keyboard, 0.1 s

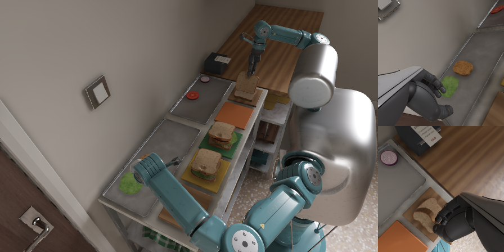R 283 725 1077, -31 72 -62, 32 70 64, 1, tips 15 40 123, 21 56 124, 5 56 125. L -172 721 448, 7 100 1, 70 -4 -71, 30, tips 15 -24 125, 21 -69 125, 4 -70 126. Base. Camera 864, -3 71 70, 100 4 0

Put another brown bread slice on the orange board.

R> x1
